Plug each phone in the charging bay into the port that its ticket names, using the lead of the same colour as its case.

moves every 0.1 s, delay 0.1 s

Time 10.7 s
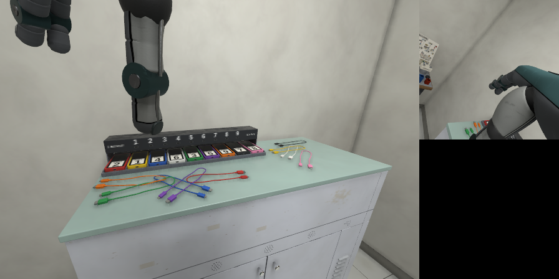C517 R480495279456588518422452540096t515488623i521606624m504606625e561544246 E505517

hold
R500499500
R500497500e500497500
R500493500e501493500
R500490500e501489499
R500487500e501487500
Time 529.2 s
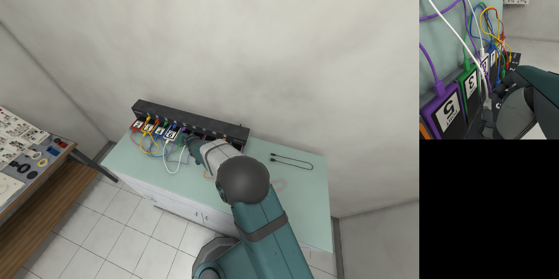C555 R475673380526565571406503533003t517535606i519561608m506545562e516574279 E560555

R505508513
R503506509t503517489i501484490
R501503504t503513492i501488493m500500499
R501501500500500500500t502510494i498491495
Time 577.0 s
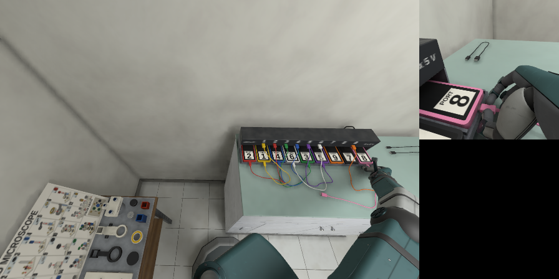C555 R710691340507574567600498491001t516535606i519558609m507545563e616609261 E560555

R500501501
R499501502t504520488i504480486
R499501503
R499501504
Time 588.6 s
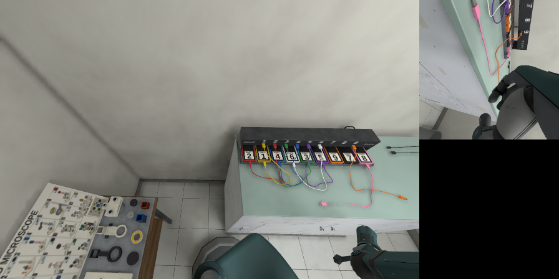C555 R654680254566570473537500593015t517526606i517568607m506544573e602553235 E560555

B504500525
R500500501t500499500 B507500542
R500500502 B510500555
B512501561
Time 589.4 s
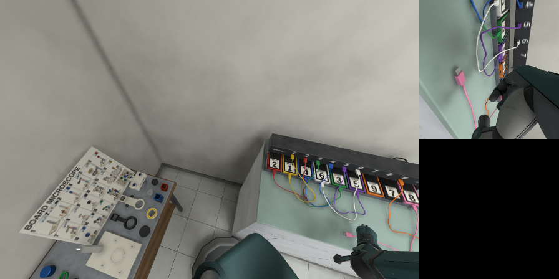C555 R654681254566570474537500593017t517525607i517569607m506544574e602553235 E560555

B502500520
R500500499
R500499498
hold
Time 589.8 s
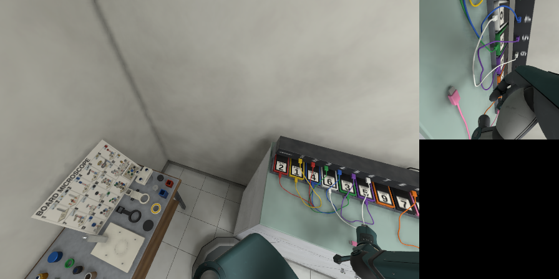C555 R654680254566570473537500593017t517525607i517569607m506544574e602553236 E560555

hold
hold
hold
hold
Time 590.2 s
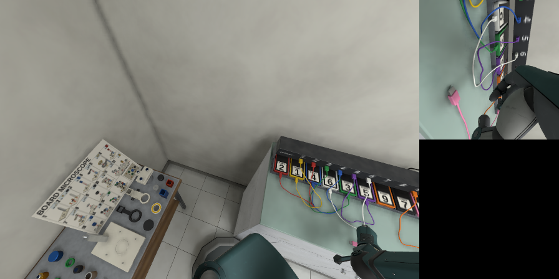C555 R654680254566570473537500593017t517525607i517569607m506544574e602553235 E560555

R500515500
R500528501
R500529501500499499500
R500522501
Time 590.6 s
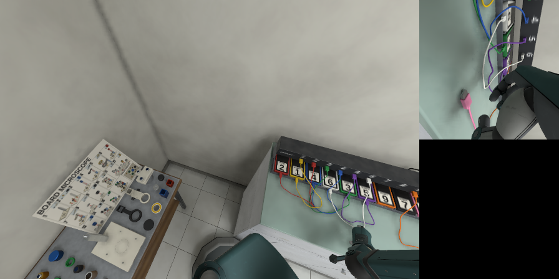C555 R654689254567570474537500593017t517525607i517569607m506544574e608561238 E560555

R499518500
R499515500t500505500i500495500
R500509500
Ri500495500
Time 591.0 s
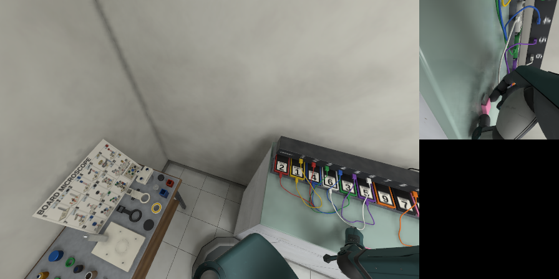C555 R655695254567569474537499593012t516528606i517566607m506544574e613567240 E560555

Ri500495500
Rt501502500
Rt501502500i500495500
Rt501503500i500495500
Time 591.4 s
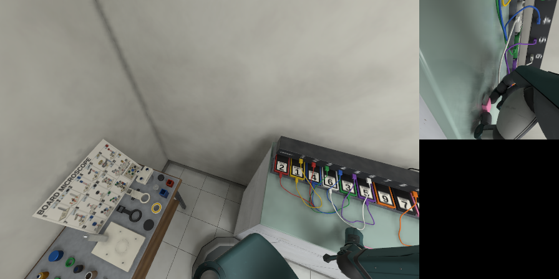C555 R655695254567569474537499593008t517530606i518562608m506544574e613567240 E560555

Rt501503500i501495500
Ri500498500
Rt501504498i501495498m500500499
Rt502509495i502490494m500500497
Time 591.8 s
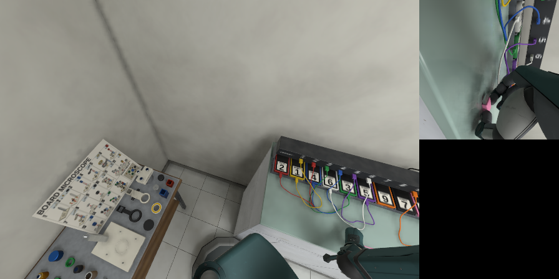C555 R655695254567569474537499593005t517533606i518561608m506544574e613567240 E560555

Rt502513493i503486492
Ri503486492m500500497
R499499499t502514494i503484492m500500497
R499496499499500501500m500500497
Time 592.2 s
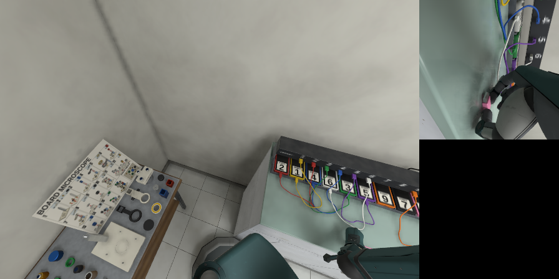C555 R654694254567569474537499593003t518534606i519560608m506544570e612567240 E560555

R500490500m500500497
R501486501t501510495i503488493m500500497
R503492507500499500500t500506497i502492495m500500497
R504500512500498500500m500500497
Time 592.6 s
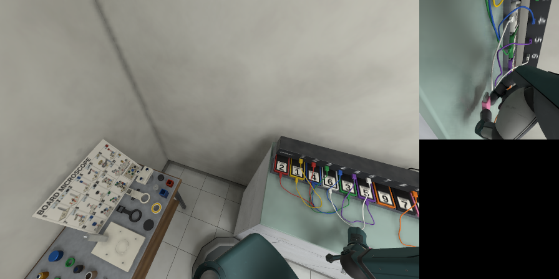C555 R655690255567570474536500593003t518533606i519560608m506544566e610563240 E560555

R504507509t500505497m500500497
R501511504500499500500m500501498
R499511501
R500508500t500504498i501494497
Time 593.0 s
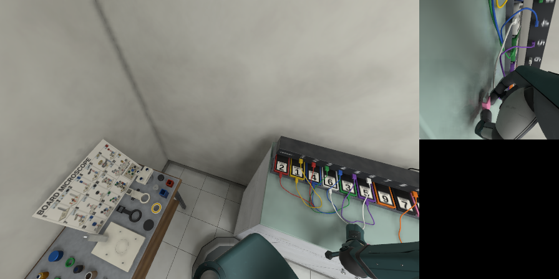C555 R656694258567570475534500594004t518533606i519559608m506545563e611566242 E560555

Rt500501499i500498499
R500503500t500499500i500501500m500499501
Rt500498500i500502500
R500503500500501502500
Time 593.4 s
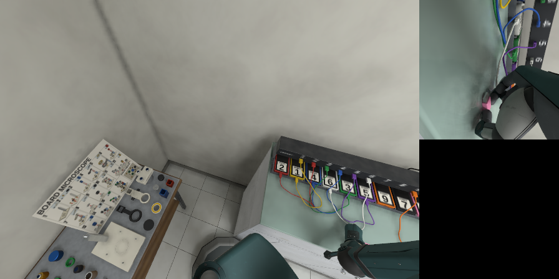C555 R656695258568569476534499594005t518532606i519560607m506544564e612567242 E560555

R501502500503505508500
R501502499506509514500
R501502499508513517500i500502502
R501502499509515518500t501499501
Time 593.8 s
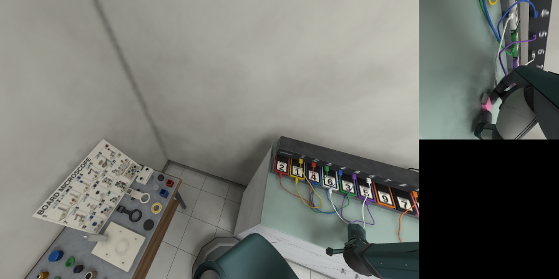C555 R656695258552581474546499589006t517531606i519561607m506544564e609563240 E560555

R501502499510517518500
R501502498511519517500i500502503
R501503498513522516500t502499501
R501503498514524515500i499503503
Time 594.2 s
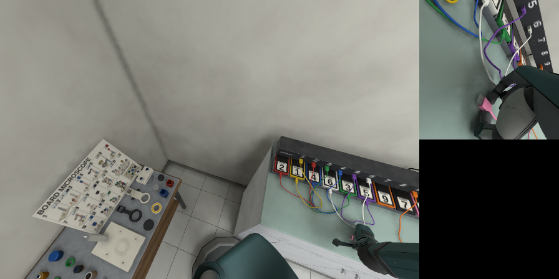C555 R655696258524595479568499573007t518531606i519560607m506544564e608559237 E560555

R501503497515525513500t501500500
R501503497516526512500
R501503497517528510500
R501503497518528509500i499504503
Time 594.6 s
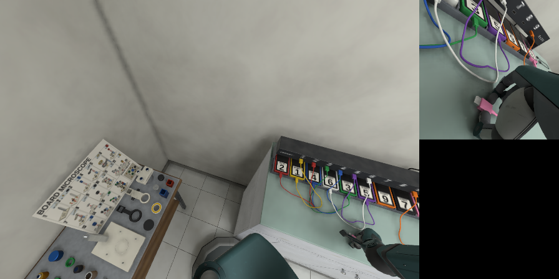C555 R654696258502600497591499542007t519530606i519560608m506544564e608558235 E560555

R500503497519528507500
R500503497519527505500
R500503497520525503500
R499503497520524501500
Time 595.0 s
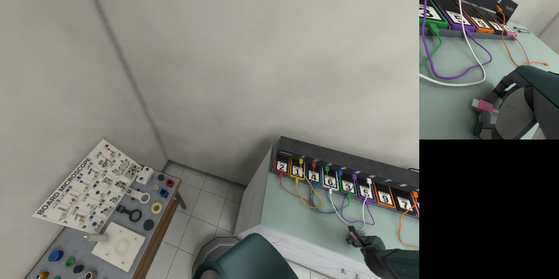C555 R654696259500597525600499505007t519530606i518562608m506544564e610560234 E560555

R499503497520522500500i500503502
R499503498520520498500t500501500i500503502
R499504498520518497500
R499504499520516496500t499500500
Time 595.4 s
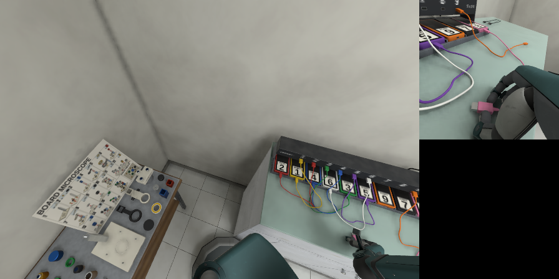C555 R654696259513585551597499475007t519531606i519562609m506544564e614565235 E560555

R499504499519513495500
R499503499517511494500
R499503500512507496500i499502501
Ri499501501
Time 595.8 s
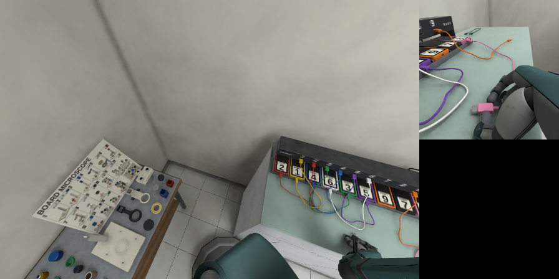C555 R654696259528570566592499461008t518531606i519563609m506544564e618573236 E560555

hold
hold
Rt500500499
Ri499500500
R499503500
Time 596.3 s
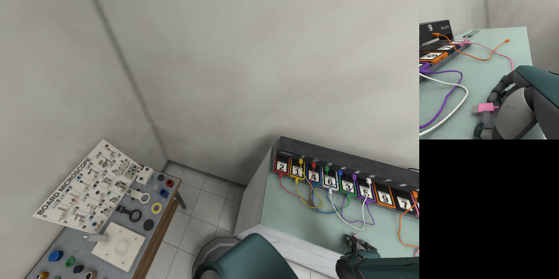C555 R655696260529569566592499460008t518531606i519563609m506544564e618574236 E560555

Rt500505500i499499499m500500511
Rt500504501
Rt500500501i500498499m500500508
Rt501507496i502490495m500501500
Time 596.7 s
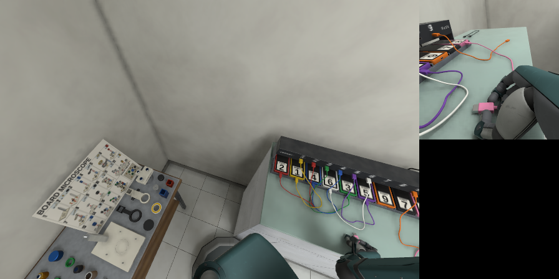C555 R655696260529569566592499460005t518533606i518563608m507543573e619574236 E560555

Rt501515492i503483491m500500497
Rt502519489i504480488m500500497
R499501500m500500497
R500496501t501519489i502481488m500500497
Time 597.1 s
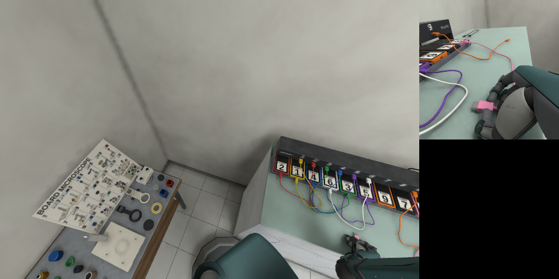C555 R654696259529569566592500460003t519534606i519561607m506543570e618574236 E560555

R500490500m500500497
R500483500t501518489i503483490m500500497
R500480500t501513492i502486493m500500497
R500480500t500509494i501490495m500500497
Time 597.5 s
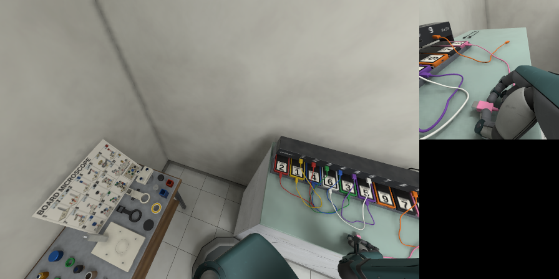C555 R654691259529569566592500460003t519534607i520560608m507543566e615568235 E560555

R500482500t499508495
R500490500i498491495m500501498
Rt501509495
R500500500
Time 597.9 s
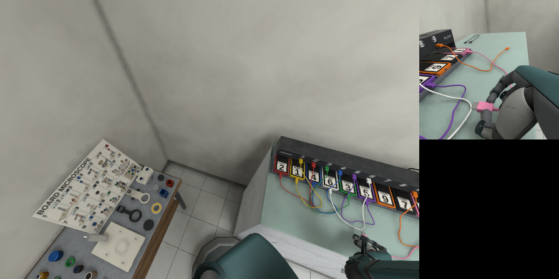C555 R654685259529569566592500460004t518533606i518560608m507544563e612563234 E560555

hold
hold
hold
hold
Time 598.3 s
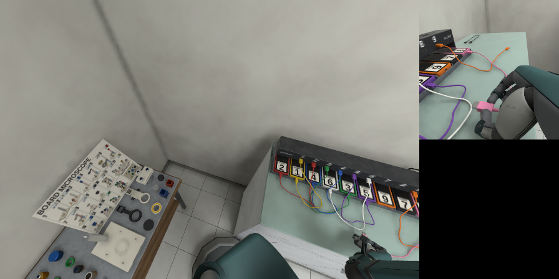C555 R654685259529569566592500460004t518533606i518560608m506544563e612563234 E560555

hold
R511497506499499500500
R523494513499498500500
R534492520499498499500
R540491524499497499500t500511494i502489494m500501500
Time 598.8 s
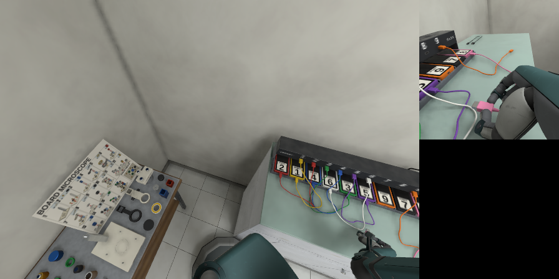C555 R663683264528570566593499462004t519533606i518560608m506544563e611562235 E560555

R543489525498497499500t501513493i503487493
R544489524498497499500t501515492i503485492
R544489524498497499500t501517490i503484490
R543489524498498499500t501519489i501482489
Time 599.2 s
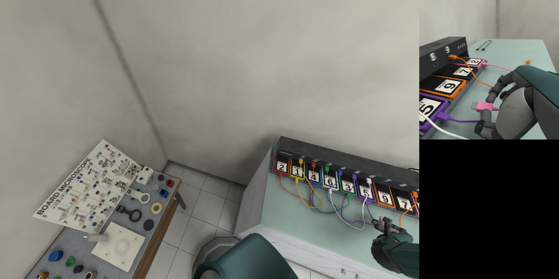C555 R681679275526571565594497466004t518533606i519560608m506545563e611562236 E560555

R543489524498498499500t502520488i504481488
R543489524498498499500
R544489524498498499500i504481487
R542491524499498498500
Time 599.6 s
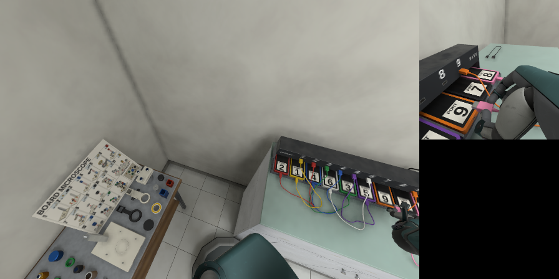C555 R700674286524573564595495470004t519533607i518559608m506545563e613567239 E560555

R533496522499498498500
R523502520499498499500
R515507518500498500500
R509510516500498500500
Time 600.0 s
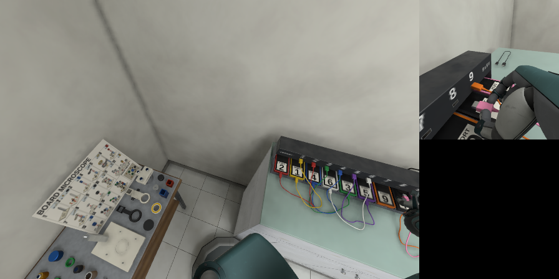C555 R710675295522573564596494473004t519533607i518559608m506545563e617575242 E560555

R506509513
R504506509500499499500t500517490i503484490
R501503504t499513493i502488493m500501498
R500501501t499509495i501491495
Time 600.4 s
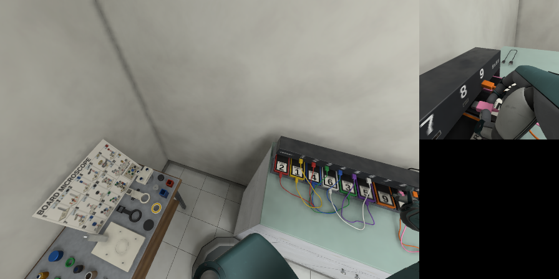C555 R712677300522573564597493475004t518533607i518559608m506545562e618579244 E560555

Rm500500499
Rm500499501
R500500500
R502500502502502503500
R503500505504503505500
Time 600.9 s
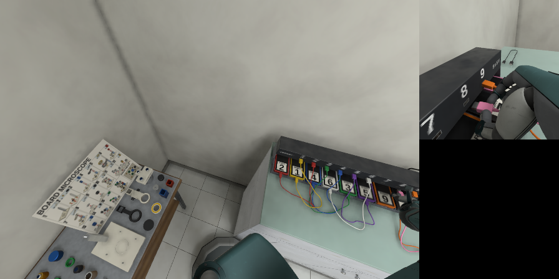C555 R712678300522573565597494475004t518533607i518559608m507545562e618579244 E560555

R503500506503502504500
R502500505
R502499504
R502499504
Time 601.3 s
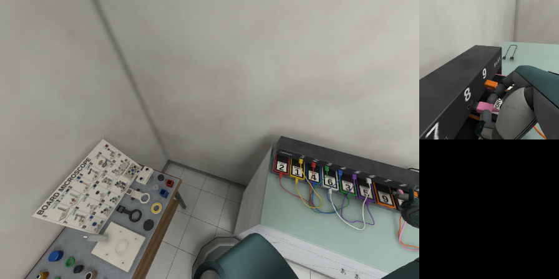C555 R713678302520572567596499472004t518533607i518559608m507545562e618581245 E560555

R501500504
R501500504
hold
Rt500511494i502489493
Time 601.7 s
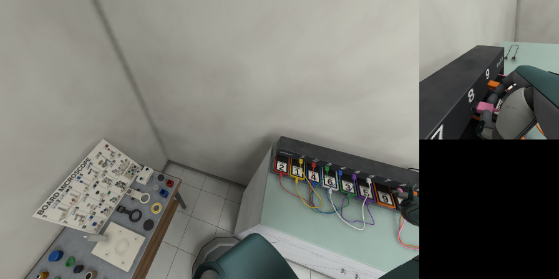C555 R714678304520572567596499472004t517533606i518560608m506545562e618581246 E560555

Rt501513493i503487492
Rt501515492i503485491
Rt502518490i503483489
R499500502t503519489i502482488
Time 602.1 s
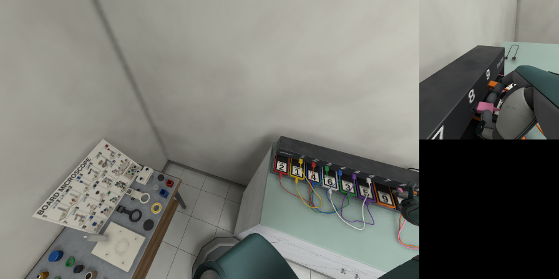C555 R714678304520572567596499472004t517533606i521559608m507545562e618581246 E560555

R498500502499499500500
R498500503t503519489
R498500503
R499500504
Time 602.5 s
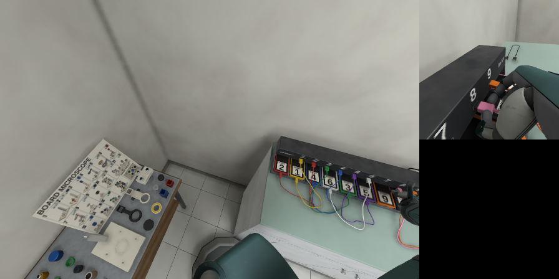C555 R713678304519572567596499473004t517533606i518560608m507545562e618581246 E560555

R500500506
R500500507500499499500
R501500508
R501500508
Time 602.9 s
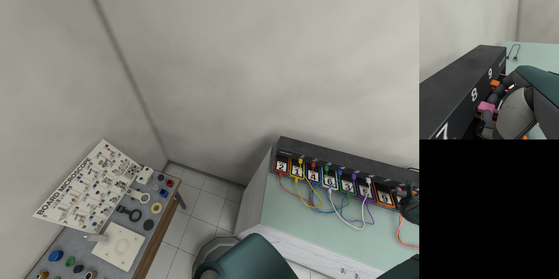C555 R713678305519572567596499474004t517533606i518560608m507545562e618582247 E560555

R502500508
R502500508
R501500508
hold
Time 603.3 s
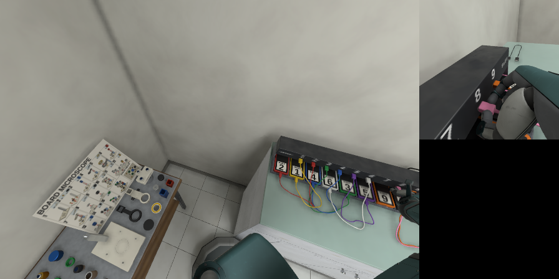C555 R714678306519572567597499474004t516533606i518560608m506545562e618582247 E560555

R501500506
hold
hold
R500500504
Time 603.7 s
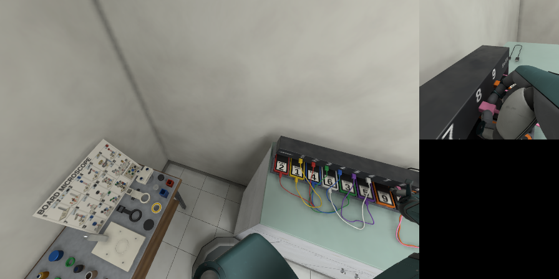C555 R714678307519572567597499474004t516533606i518560608m507545562e618583247 E560555

R499500502t502514493i503486492
Rt501505498i501495498
R499500502t500499500i500501500
Rt500496501i500503500
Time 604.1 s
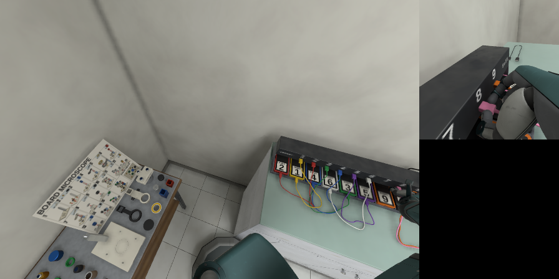C555 R713677306519572567597499474005t517533606i518561608m506545562e618582247 E560555

R500501501t499494502i499505500
Rt500496500
hold
R501500498m500499505
